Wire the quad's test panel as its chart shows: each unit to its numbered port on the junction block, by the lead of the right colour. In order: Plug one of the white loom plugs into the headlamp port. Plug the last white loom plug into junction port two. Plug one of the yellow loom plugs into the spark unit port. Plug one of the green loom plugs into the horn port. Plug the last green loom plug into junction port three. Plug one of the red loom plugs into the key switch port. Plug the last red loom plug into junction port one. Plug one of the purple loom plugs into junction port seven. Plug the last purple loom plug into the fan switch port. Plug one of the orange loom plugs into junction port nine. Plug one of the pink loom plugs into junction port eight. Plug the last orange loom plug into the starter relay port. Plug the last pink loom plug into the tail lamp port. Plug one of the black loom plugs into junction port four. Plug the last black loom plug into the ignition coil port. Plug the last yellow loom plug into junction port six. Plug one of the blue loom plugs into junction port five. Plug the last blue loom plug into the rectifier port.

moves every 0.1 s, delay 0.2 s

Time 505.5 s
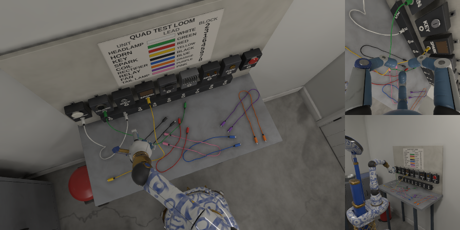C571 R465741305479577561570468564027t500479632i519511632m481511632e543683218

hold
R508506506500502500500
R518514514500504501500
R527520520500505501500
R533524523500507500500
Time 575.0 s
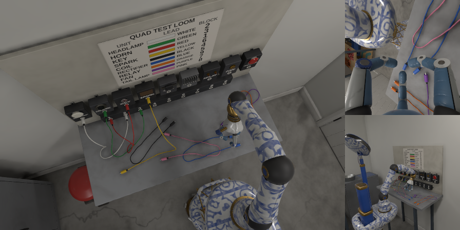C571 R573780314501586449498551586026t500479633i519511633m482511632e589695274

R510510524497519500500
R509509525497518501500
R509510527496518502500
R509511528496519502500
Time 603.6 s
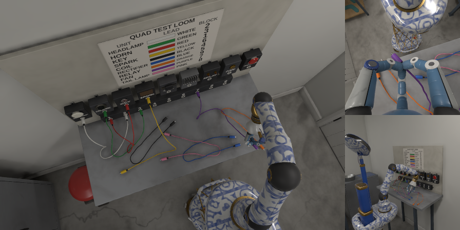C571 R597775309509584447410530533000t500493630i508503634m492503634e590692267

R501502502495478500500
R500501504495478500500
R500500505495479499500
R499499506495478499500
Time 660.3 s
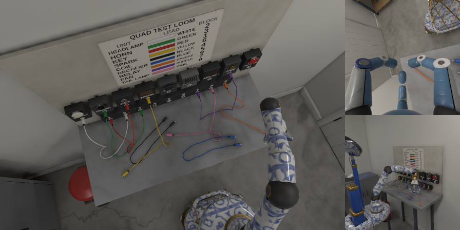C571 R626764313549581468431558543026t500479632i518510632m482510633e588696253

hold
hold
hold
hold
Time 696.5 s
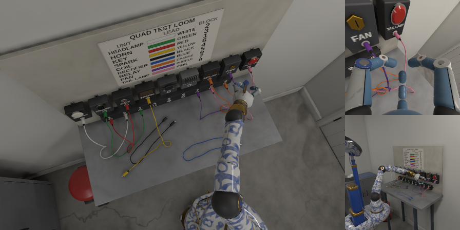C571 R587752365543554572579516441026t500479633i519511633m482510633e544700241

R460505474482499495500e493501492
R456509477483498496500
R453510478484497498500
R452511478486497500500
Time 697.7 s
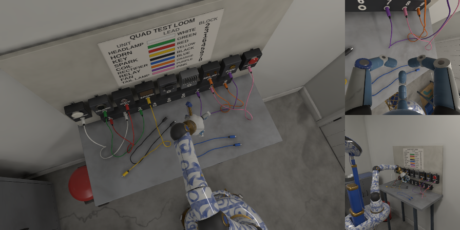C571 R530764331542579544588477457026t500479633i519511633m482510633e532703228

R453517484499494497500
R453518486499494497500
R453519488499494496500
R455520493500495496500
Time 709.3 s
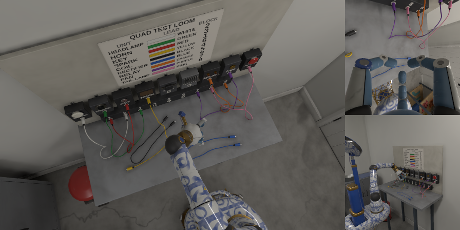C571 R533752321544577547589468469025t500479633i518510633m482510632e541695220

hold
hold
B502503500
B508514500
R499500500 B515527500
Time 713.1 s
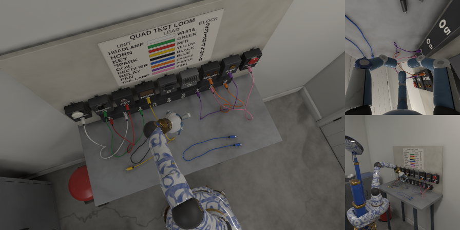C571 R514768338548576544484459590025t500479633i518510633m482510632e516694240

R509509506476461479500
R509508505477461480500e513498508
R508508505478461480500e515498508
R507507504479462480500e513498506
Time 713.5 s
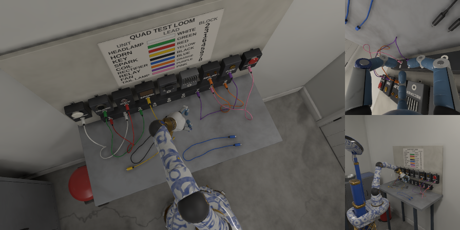C571 R518772340547576545428503569025t500479633i518510633m482510632e521693244

R505506504480464481500e511498506
R505505504482466482500e510498505
R505504504483467482500e510499504
R504503503484469483500e509499503
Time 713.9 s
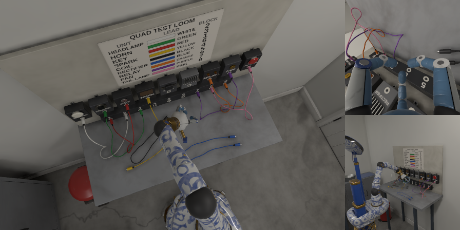C571 R521775342544577547410542516025t500479633i518510633m482510632e526692246

R503503503486471485500e509498502
R503502503488474486500
R502501502489477487500
R501501502491480489500
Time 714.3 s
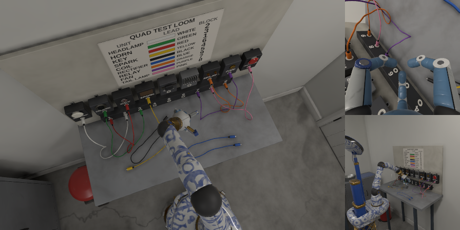C571 R522776344541577549427560467025t500479633i518510633m482510632e529692248

R501501502493483491500
R502500501494487493500e507499502
R501500500495491495500
R501500500497494497500
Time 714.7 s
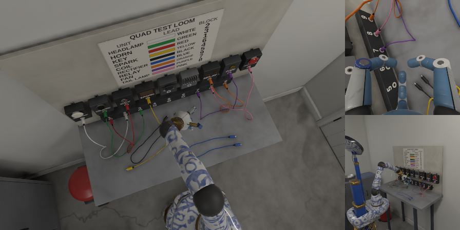C571 R523776345539577551448564443025t500479633i518510633m482510632e532692248

R500500500499497498500
R500500500
hold
hold
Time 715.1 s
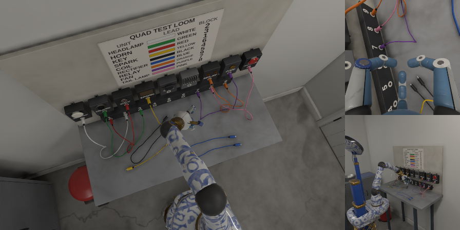C571 R523777345539577551454564439025t500479633i518510633m482510632e532692248

R495511504
R489522508
R486529510
R484531510
R480529508
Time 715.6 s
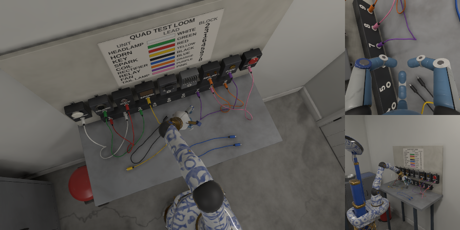C571 R520783347539577551454564439025t500479633i518510633m482510632e528695254

R476523505
R474515499
R472507495501499501500
R471502493
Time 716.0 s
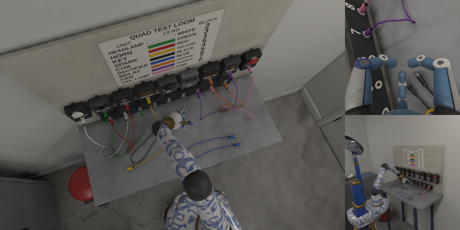C571 R510795350539577551454564439025t500479633i518510633m482510632e521702260

R470501493
R470501493
R471501493
R472500493
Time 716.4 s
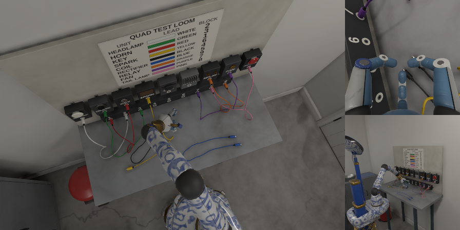C571 R497796347538577552454564439025t500479633i518510633m482510632e515705260

R474500494
R482500496
R491500498
R498500499
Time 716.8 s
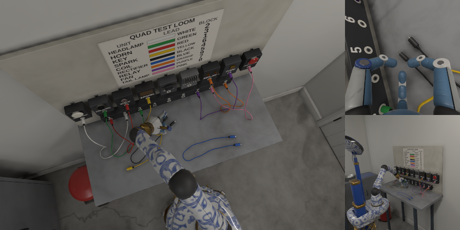C571 R486796344538577552454564439025t500479633i518510633m482510632e510708260

hold
hold
R507503504
R513508508
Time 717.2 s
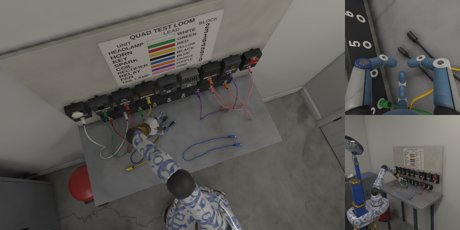C571 R484796343538577552454564439025t500479633i518510633m482510632e510708260

R513511507499499499500
R508513505
R504513503
R502511501
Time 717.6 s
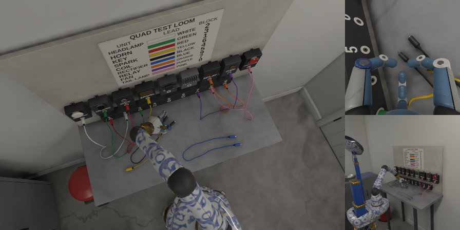C571 R489800346538577551455564438025t500479633i518510633m482510632e511709262

R501509500
R500507499
hold
Ri500502500m500502501
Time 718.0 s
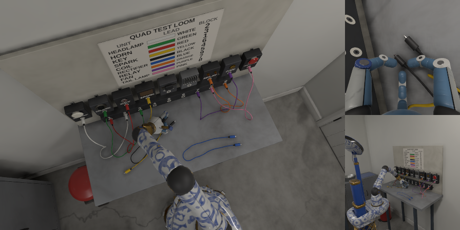C571 R490804347538577551455564438025t500479633i518509632m482509632e510711263

Rm500503501
Ri501504501m500504501
Rt500503500i498501501m502502501
R501503501t500505500i496500501m504500501
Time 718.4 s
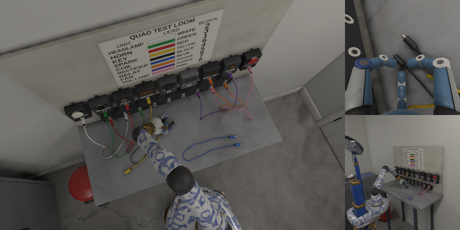C571 R489804346538577551455564438024t500479633i518508632m482508632e510711263

Rt500505500
Rt500504500i495499500m505499500
Rt500504500i495499500m505499500
R501502501t500504500i495499500m505499500
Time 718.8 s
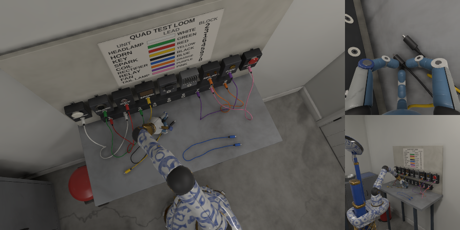C571 R489805346538577551454564438016t500484633i515507633m485507632e510711263

R501502501t500504500i495499500m505499500
Rt500499500i495498500m505499500
R500501500t500499500i498499500m505499500
R500494501i500500499m504498500
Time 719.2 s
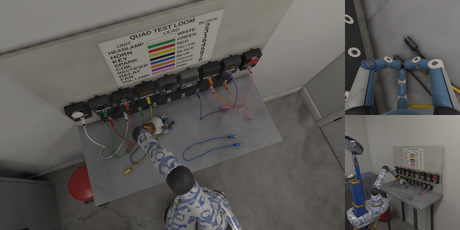C571 R490805347538577551455564438007t500487633i510506633m491505632e510711263

R501485501t500505498i494497496m505498496
R501478500t500505497i493497495m506497495
R500476499t500505498i492496495m506497495
R499482500t500504498i491496494m507497494
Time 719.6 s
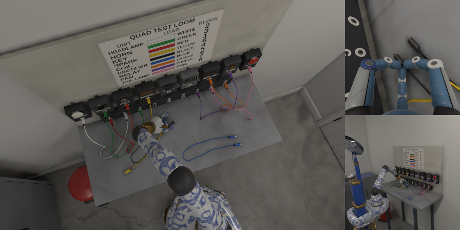C571 R490799347538577551455564438004t500489631i510504633m492504633e511708262

R500490500t500503499i491497494m508497494
R500496500t500503499i490496494m510497494
Rt500504498i489496493m510496493
Ri488495492m511496492
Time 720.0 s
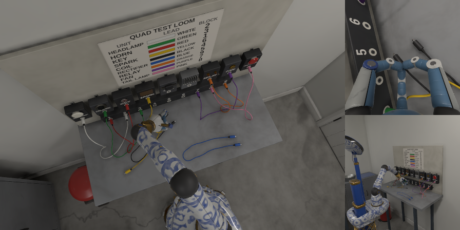C571 R490794347538577551455564438002t500492630i509503632m491503633e513707261

Rt500505497m512495491
R500499499i487495491m513495491
R497492491t500506497i486494490m514494490
R495485481t500506496i485494489m515494489
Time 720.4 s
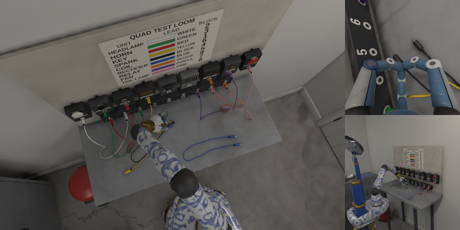C571 R490794347538577552455564438001t500492630i509503633m491503633e513706261

R493479473t500507496i485493488m515493488
R491476469t500508495i484493487m516493487
R490475467i483492486m517493486
R490475466t500509494m518492485
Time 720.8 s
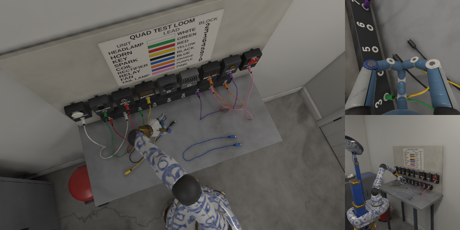C571 R487786336538577552455564438001t500493630i509503633m491503633e515700253

R492475467500499500500i482491485
R496476470500496500500t500510493i481491484m519491484
R504483479500491499500i480491483m520491483
R511490490500486499500
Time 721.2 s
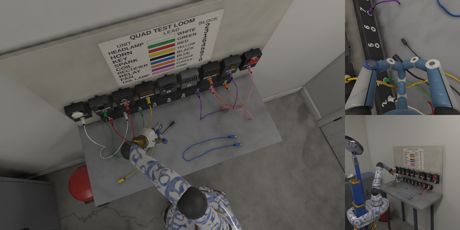C571 R483775322536576554457565437001t500493631i509503634m491503634e520693243

R514495496501483499500
R514496499501482499500t500512491i479490480m521490480
R514498501501482499500t500511492i480490482m520490482
R513500503501482500500t500512491i479489480m521490480
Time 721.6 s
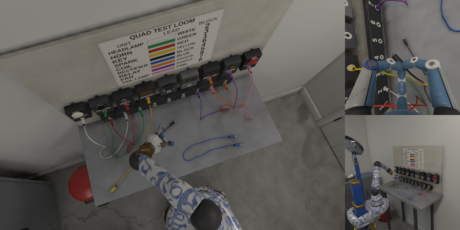C571 R488771319523575562474566430000t500493631i508503634m492503634e530687234

R512501505501482500500t500513490i477488478m523489478
R511502507501483500500i477488477m524488477
R510503509501482500500t500514489i476488476m524488476
R509505510502482500500i476488475m525488475
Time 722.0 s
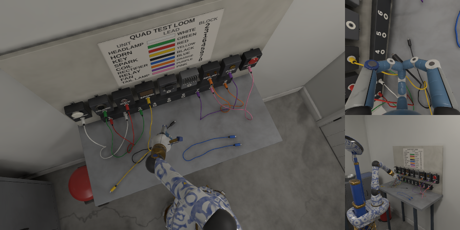C571 R493772322506574568494568427000t500493631i508503634m492503634e538685229

R508508512502482501500t500515488i475487474m525487474
R506511515502482501500
R504514518502483501500
R499518518502484501500
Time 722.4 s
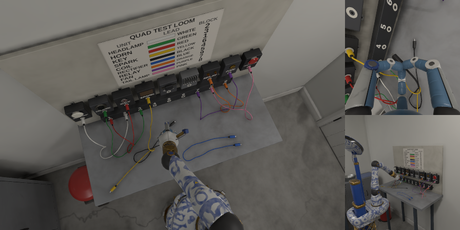C571 R496775327487571569514570430000t500493631i508503634m492503634e541684228

R490521518501489501500
R481523519500495501500
R478520522
R480516524
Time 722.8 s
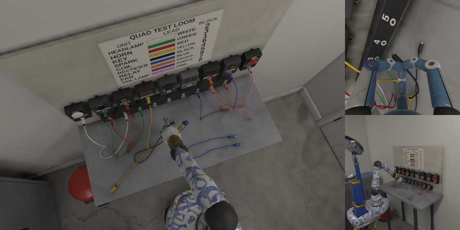C571 R491785335475571566525570433000t500493631i508503634m492503634e536687239

R483511525501500500500
R486506526
R491502519
R495500511
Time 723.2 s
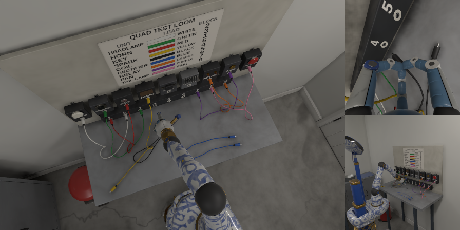C571 R484791345475571566526570434000t500493631i508503634m492503634e530693250

Ri476487475m524488475
R499499502501500501500t500511492i480490481m521490481
Rt500510493i480490483m520490483
Rm520490482
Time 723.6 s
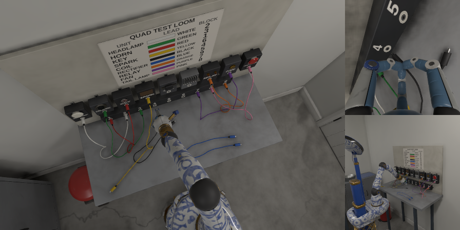C571 R483791348475570566525571434000t500493631i508503634m492503634e529694252

Ri480490482
hold
R500499500
R498498505500501499500e504502506
R496498508498502498500e513505514
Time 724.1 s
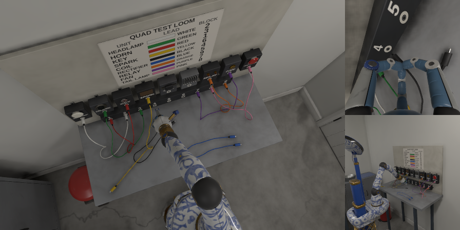C571 R483791348474570567525571434000t500493631i508503634m492503634e530694252

R497499508496502498500e515506516
R497498507496502499500e510505513
R496499505497501500500e504504509
R497501505
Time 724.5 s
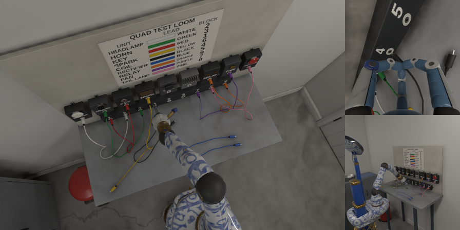C571 R482790351478573565524569431000t500493631i508503634m492503634e535696258

R498501504
R498501503
R498501503t500512492i479489481m521490481
R499500504t500513490i477488478m523489478
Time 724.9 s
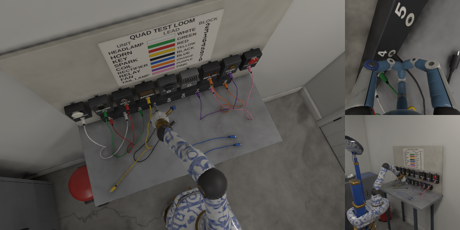C571 R480791353478574564524567430000t500493631i508503634m492503634e535697260

Rt500514489i476487475m525487475
Rt500515488i475486473m526486473
hold
hold
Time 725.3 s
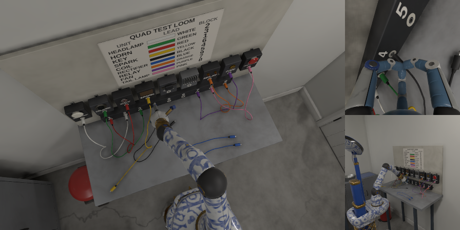C571 R480791353478574564524567430000t500494631i508504634m492503634e535698261

R499500505
R498499507
R498499507
R498500507
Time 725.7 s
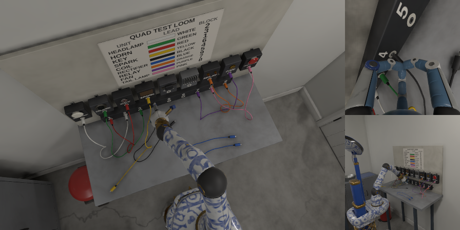C571 R480791354478574564524567430000t500495631i508504634m492504634e535698261

R498500507
R498500507i474485473
R498501506
R498500505
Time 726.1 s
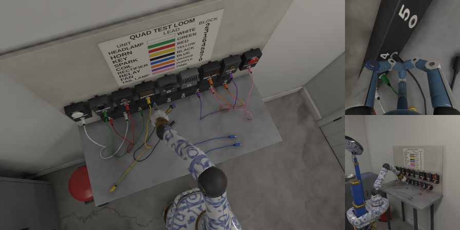C571 R480790355478574564524567430000t500495631i508505634m492504635e535699262

hold
hold
R499501502
R500501500
R500501499
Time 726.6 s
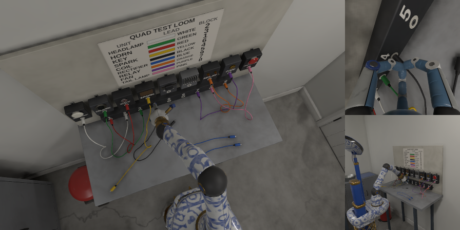C571 R480790355478574564524567430000t500495631i508505634m492504635e535699262

hold
R500500499t500514489i476486475m525487475
Rt500514488i475486474m525486474
Rt500515487i474485472m526486472
